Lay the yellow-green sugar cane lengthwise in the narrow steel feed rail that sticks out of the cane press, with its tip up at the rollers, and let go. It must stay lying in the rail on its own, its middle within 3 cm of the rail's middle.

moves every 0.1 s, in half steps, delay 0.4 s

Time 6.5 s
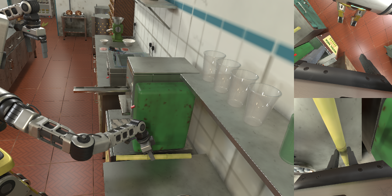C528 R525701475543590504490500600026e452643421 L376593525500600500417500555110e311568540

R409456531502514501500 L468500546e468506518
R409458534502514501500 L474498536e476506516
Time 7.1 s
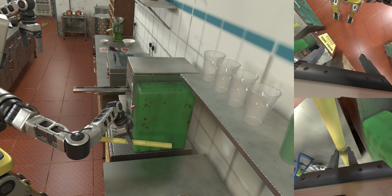C528 R496685482542591497507500600026e450637416 L363593542500600500417500555110e299570550

R428466538502510501500e519500558
R442470530501506503500e516470543
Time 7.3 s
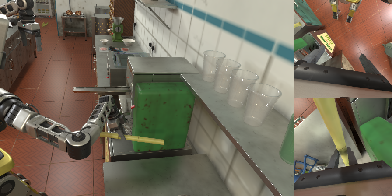C528 R486680486542591495511500599026e451638418 L361593545500600500417500555110e297571551

R449474525499504502500e514454534
R448472527500506500500e510446537 Le502500501
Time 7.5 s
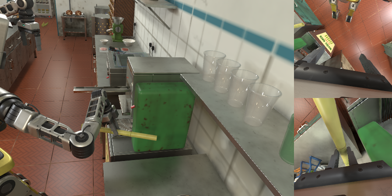C528 R475675491542590493517500598026e454643427 L360593547500600500417500555110e296571552

R441468532500506500500e509440547 Le502500504
R437464534500506500500e505436557
